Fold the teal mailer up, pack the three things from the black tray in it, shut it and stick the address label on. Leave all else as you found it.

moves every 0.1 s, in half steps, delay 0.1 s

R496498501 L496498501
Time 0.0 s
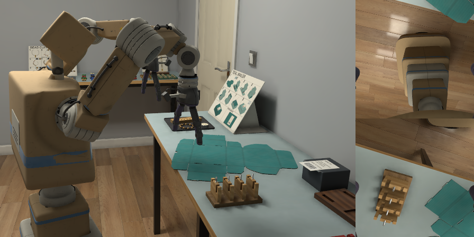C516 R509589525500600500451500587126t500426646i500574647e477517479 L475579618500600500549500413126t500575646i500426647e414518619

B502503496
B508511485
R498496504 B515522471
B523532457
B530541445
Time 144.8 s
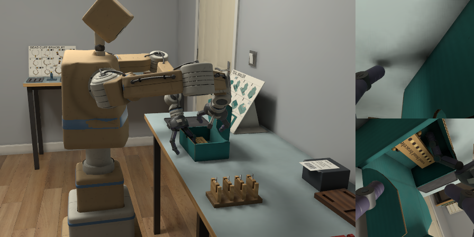C516 R536608609493570571408468522071t500455646i500543647e515544510 L511640627524589461579506562074t500547647i500457646e477556702

R453488479493498510500t500501500i500499500e492482489 L488384531t500497499e469424532
R440498488483492500500 L479408557t500497500e455444551
R437514505474486484500t500498500i500504500 L473428583
R437524525467480474500 L471454604
R440526533468480472500t500499500 L472470613498500501500
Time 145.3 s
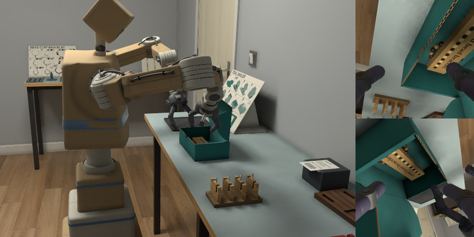C516 R525609607491578563406472521068t500457646i500542647e514538512 L508615638523589460578508562072t500545646i500457646e467540713

R450522540475484479500t500499500 L485480614491502501500
R460518551485490486500 L504480613484504502500
R470514561493496493500 L529482607477508502500
R474512567 L551480606470510502500e467520526
R478510569 L563482600467510502500e502514503
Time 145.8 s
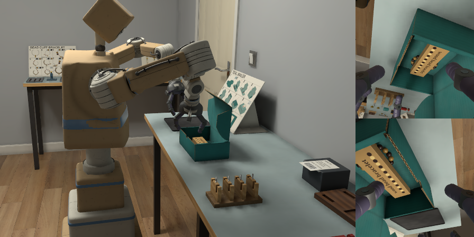C516 R514615619498589546401491513071t500456646i500544646e516532534 L507609667521584450580515558072t500545646i500457646e447544732

R478508569 L572484591468508500500e538508478
R478506569 L587492564480506499500e579502449
R479504564 L597496539492502499500e600498424
R486502539 L568498513
R492500513
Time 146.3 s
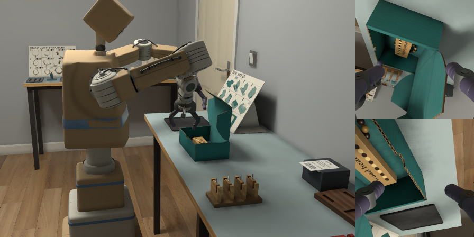C516 R509617637498589545401491513071t500456646i500544646e514534553 L528607687516570431583528548072t500545646i500457646e458545724

L499496496
hold
hold
hold
R501498494 L501498494
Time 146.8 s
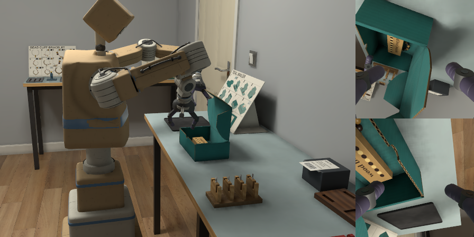C516 R508618639498589546401491513071t500456646i500544646e513534556 L531607688516571431583528548072t500545646i500457646e461545722

R503498493 L499498491
hold
R499498496
L498496497
hold
R498502497
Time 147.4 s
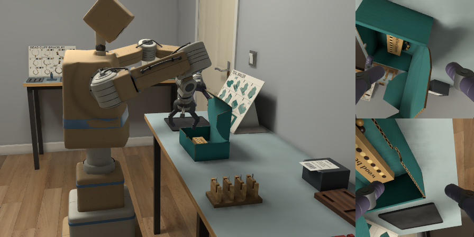C516 R508618639498589546401491513071t500456646i500544646e514534555 L531607687516571431583528548072t500545646i500457646e461545721

R498532497
R498564497
R499578498e509550516
R498576497 L498498494
R499564496 L499496481
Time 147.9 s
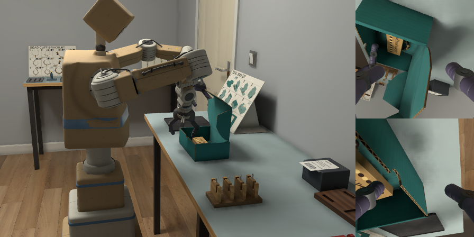C516 R508629639498589546401491513071t500456646i500544646e515542557 L532607687516571431583528548072t500545646i500457646e461545721

R498554497 L500496466
R499542496 L502498454
R498532497 L498498452498498501500
R498520497 L477496457497492507500
Rt500498501 L455494464496484512500
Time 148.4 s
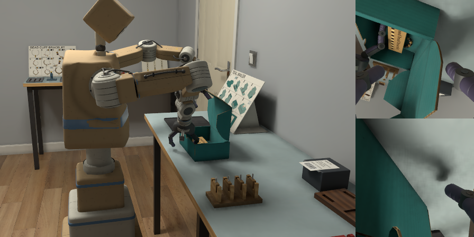C516 R509641639500588547401492513070t500457645i500544646e516550559 L532607679516571431583528549072t500545646i500457646e462546721

L451494461496478515500
Rt500497502 L458494451496474515500
Rt500496502 L472496444497470510500t500497499
L482498437498466504500t500495499
Rt500495502 L494500436500466497500t500494500
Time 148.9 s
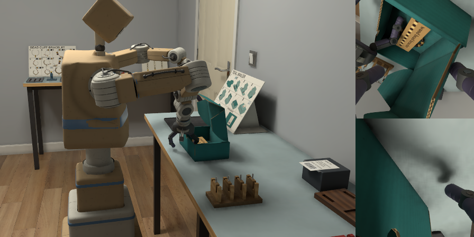C516 R509641639502589546401495514069t500458645i500544646e516550559 L523606668523571434567537564076t500549646i500457646e452551730

L505500438505468494500t500493500
Rt500495502 L514500441510468493500e526492481
L522500441510468493500t500493500
Rt500494501 L531502446511466492500
Rt500494501 L538504453511466492500
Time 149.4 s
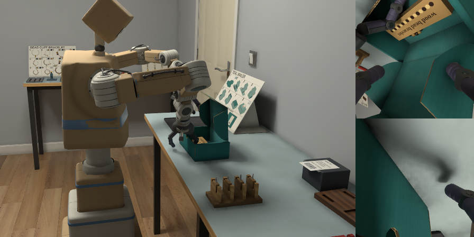C516 R509641639502589546401495514070t500457646i500544646e516550559 L525607654544573448546531583072t500545646i500456646e455552728

L545504460509468489500
Rt500494501 L554504469510472486500
Rt500493501 L559504483508478487500t500499500
L553502495504486492500t500500501
L505498504500502500500t500501501
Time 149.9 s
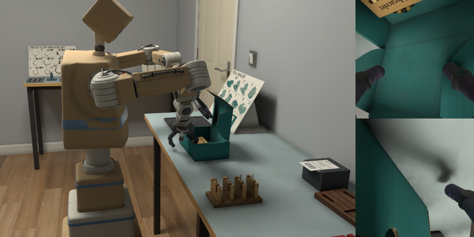C516 R509641639502589546401495514070t500457646i500544646e516550559 L538608646562572469524520595068t500541646i500456646e468551715

Rt500493501 L453494509497518510500t500502501
L427492525492530513500t500503500
L429490538489538513500t500503500e432502570
Rt500493501 L442492553484544512500t500503499
L457490564481548511500t500503500
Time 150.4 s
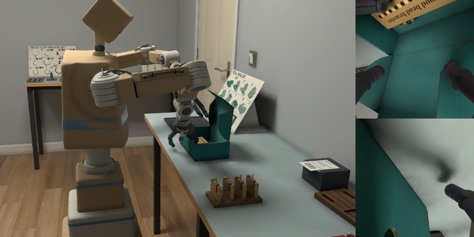C516 R508641639502589546401495513071t500456646i500544646e516550559 L527607651550574454540527587071t500543646i500456646e456552727

Rt500493501 L472492574485550510500t500501500
L483492573490548507500
L492494547495532503500
hold
hold
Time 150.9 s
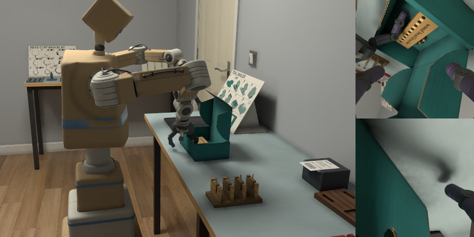C516 R508641639502589546401495514071t500456646i500544646e516550559 L522606666526570434565538566072t500545646i500456646e451552731

hold
Rt500492501
hold
L500496500
L498496501
hold
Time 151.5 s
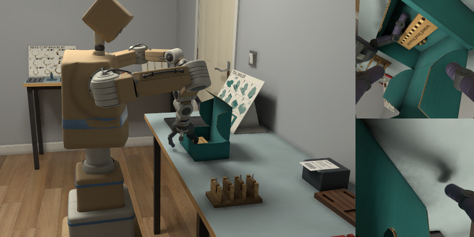C516 R508641639502589546401495514071t500456646i500544646e516550559 L522606667525571434565538566072t500545646i500456646e451552731

L499498498
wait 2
R499466496
R501416494t500493501 L494498499i500501500
R502378489t500501500e493418466 L470496499500498500500t500495500i500508500
R503376476501498502500t500505499e488414459 L444496498504494502500t500496500i500504500
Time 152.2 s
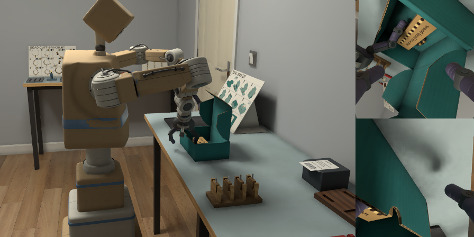C516 R509634638500589546401493514078t500449647i500544646e516545558 L522606667525571434565538566072t500545646i500456646e450552731

R509380474505492487500t500506499 L444500493513478508500t500496500i500503500
R524384478511484467500t500502499i500496500 L459504487520462515500t500493499i500509499
R532390487515476452500t500507500i500487499 L472508481527450520500t500496500i500502500
R537394493519472444500t500501500i500497500 L478508479531444522500t500493499i500510499e548450464
R536396499522472441500t500507500i500493500 L481506479533442523500t500498500i500500501e568440444
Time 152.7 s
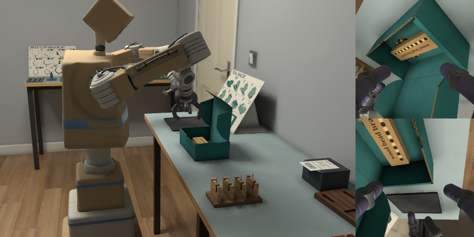C516 R514604634512584553401512503069t500455646i500540646e511525546 L511608666532581451543534584055t500537646i500465646e446549734

R537396501522472438500t500501500i500506501 L482506481533442523500t500494499i500509499e581436421
R541396503520472439500 L481508479533442523500t500498500i500500501e580422399
R550398504522472441500i500505500 L482510478532442521500t500495500i500508499e572412380
R558400506521474443500 L488514472527452518500t500498501i500500501e559432380
R566406507519476447500 L496520463519466513500t500495499i500509498e549460389
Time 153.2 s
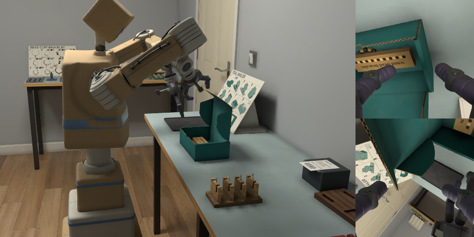C516 R526577636535559573423562487065t500459646i500541647e507516533 L506611662530595493490510599045t500532645i500470646e464531713

R579434515515482460500 L505528452510482507500t500497500i500501500e538480405
R587460519511488470500 L511532446t500494499i500509498e532496421
R556486514507494485500 L507522465500498500500t500501501i500498501
Lt500501501i500497501
R497498502
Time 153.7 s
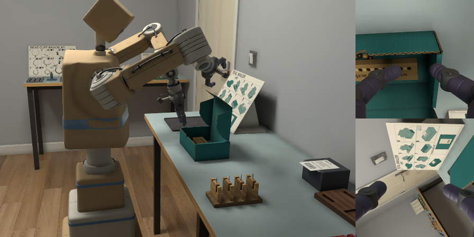C516 R545562639539538584449585486066t500459646i500541647e510522526 L508618651523597507474500596032t500526645i500478645e473525691

hold
R497498500500500500500 L497498500
hold
hold
L497498502
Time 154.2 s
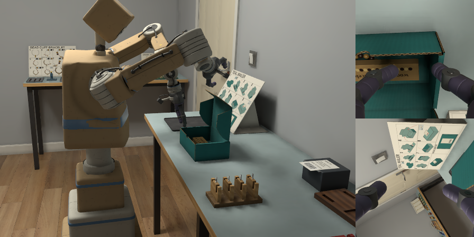C516 R545562639539538584449585486066t500459646i500541647e511523526 L508618651524597506474500596038t500528646i500473646e473525691

hold
hold
hold
R497510502 L497512500
R497522502 L496526501
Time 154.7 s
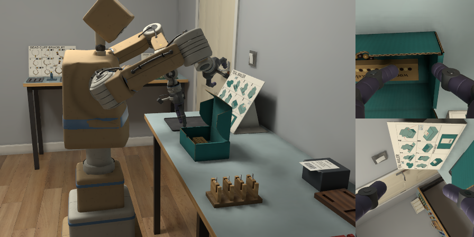C516 R545562639539538584449585486066t500459646i500541647e511523526 L508618651524597506474500596038t500528646i500473646e473525691

R498530501 L497534502
R498530501 L498532501
R497530500 L498520501
R496528501e506514505
R490534500497500507500
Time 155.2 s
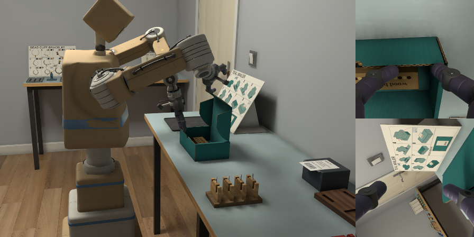C516 R545569640539538584449585486066t500459646i500541647e513527526 L508624652524597507474500596038t500528646i500473646e475530691

R484542499494502516500
R486544498491502529500 Lt500499500
R489546498485502538500t500501500i500500501
R493540500484502543500
R496534501485502545500i500499500 Li500500501
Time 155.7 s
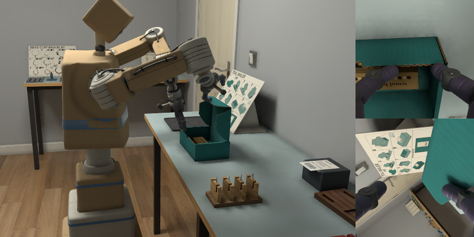C516 R542580639532550581434573482064t500459646i500540646e514529529 L508624652524597507474500596038t500528646i500473646e475530691

R501528502485502545500i500501500
R504522502485500545500t500501500 Lt500496499i500506499
R504522502487500544500 Lt500494498i500509498
R503522500488500543500i500501500 Lt500494499
R500520500489500537500t500502500i500501500 Lt500494499
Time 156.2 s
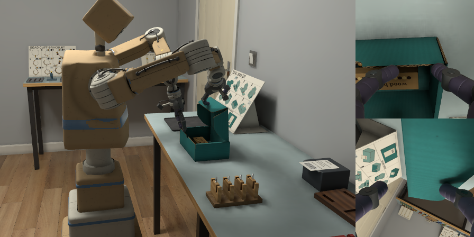C516 R542589639508568573411537475061t500460646i500537646e515532535 L508624652524597507474500596035t500527645i500475645e475530691

R496518501489500530500t500504500i500499500 Lt500496500i500502500
R492514499492500520500t500505500i500493500 L497506495t500503502i500492503
R488514496495500511500t500511498i500483497 Li500492502
R485512496496500505500t500519495i500471492 Lt500504502i500491502
R484512494t500522494i500470490 L496508498498500501500i500491502
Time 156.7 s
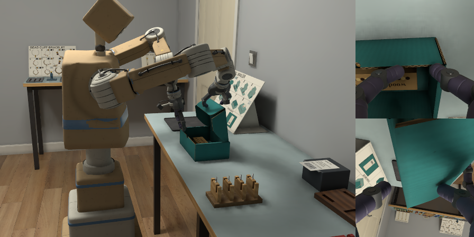C516 R540593639491573568404512474049t500466646i500532646e516535542 L508624652524597507474499596030t500526645i500479645e475530690

R482510496498500497500t500499502i500506503 Lt500503502i500492502
R482512496498500497500t500495503i500508505e498492497 Li500492502
R482512496t500494503i500515506e499494498 L497508500t500504502i500491502
R480512497498500497500t500499501i500508503e501502494 L497508500
R474518494499500491500i500502501e502506486 Li500492502
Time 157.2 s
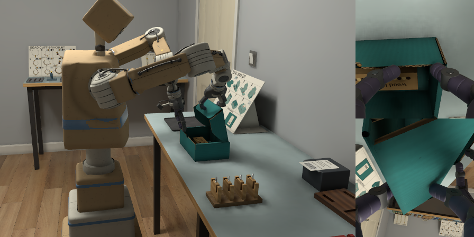C516 R536596637490574566404511474039t500470646i500526646e516534540 L508624652524597507474499596035t500526646i500475646e475530690

R468526493502500486500t500506498i500491498e504508478 Li500492502
R464532491505500479500t500507498i500487497 Lt500504501
R461536491508500473500
R461540491508500470500t500507498i500488497 Lt500505501i500492502
R463542489508500467500t500507498i500489497
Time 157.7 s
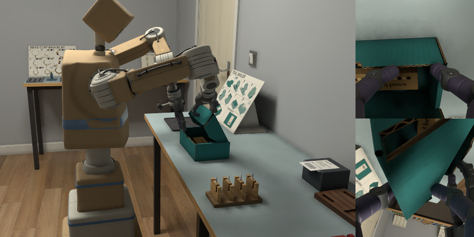C516 R529603635501573568407525474037t500473646i500526647e517536535 L508624652524597507474499596037t500527646i500474646e475530690

R466544490511500463500i500489497
R469548490511500460500t500508499i500488497 Li500492503
R471550491512500457500t500506499i500489497
R475546493511500463500t500504500i500492498 L496506501i500491503
R484530494504502488500t500501500i500495499e505526507 L491488504
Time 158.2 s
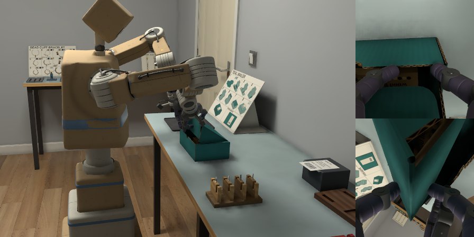C516 R521614633523563574420555477029t500476645i500522646e519545532 L508624652524597507474500596037t500527646i500474646e475530691

R488512496496502515500t500500501i500497499e499494506 L486468508500502500500
R489502498492500530500t500501500i500499500 L485454520500512497500t500499500i500500499
R489500498490500534500t500501500i500499500 L491454536498524494500t500498499i500505498
R490502497490500534500i500499500 L503464557497544490500t500492498i500514496
R490502500490500534500 L515474573497562485500t500495499i500507499e435504610
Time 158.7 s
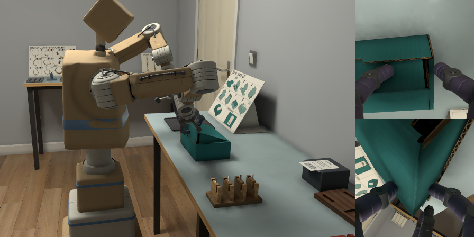C516 R518619632516567573414546477034t500472646i500523646e519546533 L506617656526596504482501598045t500530647i500468648e470525697

R492504499492500533500t500501500 L520478577497568482500t500494499i500508498
R492504499492498533500t500502500i500503500 L522476575497570482500t500488497i500515496
R492508499492498533500 L524476576497570482500t500498500i500503500
R494510499490500534500 L523478574497568482500t500495499i500508498
R496516498490500534500t500503499 L514486547499544488500t500506502i500493503
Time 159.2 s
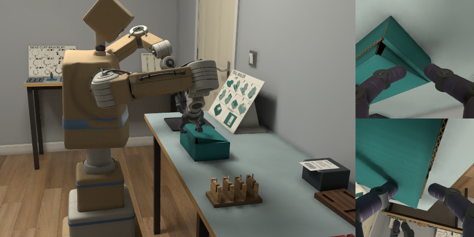C516 R516621632495574567405517474035t500472646i500524646e519546533 L511611675536592482540502592017t500518644i500484644e451530725

R496518498492500530500t500503499 L503494515i500494502
R499512496494500519500
Rt500502500 L498498494502500499500
hold
L497496500
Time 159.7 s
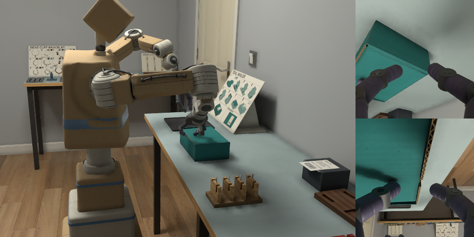C516 R515624632479576562404495474034t500475646i500525646e520549536 L513609680536590475557500582029t500523646i500478647e445533730

R497496500 L505498497503502498500
R497476500 L547502486519510482500
R502452496i500499500 L592506474537520462500i500499500e568486447
R524448483503502500500t500499500 L613506466547526452500
R547456469504506499500t500501500i500497500e495476472 L618506466547526449500
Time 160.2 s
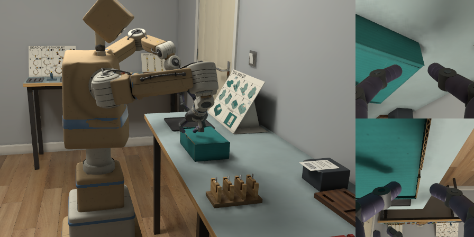C516 R515620632479576562404495474033t500476646i500525646e520547535 L523610679546587483562483577030t500524646i500477647e452532725

R570464457506510498500t500504499i500494499 L617508468547526449500
R586470449505512497500t500504500i500496500 L616508469549526448500t500501500
R594472443506512498500t500505499i500492498 L617508468549528445500
R594474443506512498500t500512496i500482494 L618508470548528446500
R593476444505514497500t500502499i500496499 L618508473548526446500e548586454
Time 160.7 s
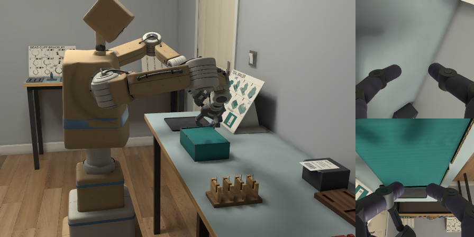C516 R534611621486573567402497482024t500480645i500520646e518543525 L555612671578563500557430542032t500524646i500476647e470538708

R592474447505514497500t500508497i500489496 L609508474545524449500e538600461
R591474448505512497500t500497502i500503502 L566504485527516466500e521570478
R585474450505512497500t500506499i500491498 L522498497e507530490
R551482469t500496502i500504503 Le502508499
R518492487t500505499i500492498 L496496501500500497500
